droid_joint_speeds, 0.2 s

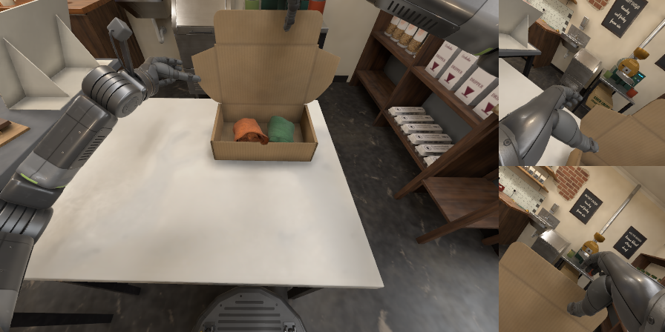R joints 120 28 -89 82 49 -55 60, 707 -80 310, 59 9 -80, 79 13 60, 75, tips 15 2 124, 21 92 125, 4 92 126, -12 92 122, -27 92 108. L joints 65 42 -41 103 30 -54 113, 678 175 175, 59 -73 -34, -78 -63 0, 90, tips 15 6 125, 21 -99 125, 4 -99 126, -13 -100 122, -27 -97 106. Torso joints 195. Base. Head 0 43. Camera 148 1 422, 62 0 -78, 0 -100 0

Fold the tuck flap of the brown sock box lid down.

[-0.19, 0.03, -0.03, 0.06, -0.23, 0.08, 0.14, 0.22, 0.000, 0.000, 0.000, 0.000, 0.000, 0.000, 0.000, 0.000, 0.000, 0.000, 0.000, 0.000, 0.000, 0.000, 0.000, 0.00, 0.00, 0.00, -0.01, 0.00, 0.00, 0.00, 0.07, 0.000, 0.000, 0.000, 0.000, 0.000, 0.000, 0.000, 0.000, 0.000, 0.000, 0.000, 0.000, 0.000, 0.000, 0.000, 0.000, 0.000, 0.000, 0.00, 0.00, 0.00]
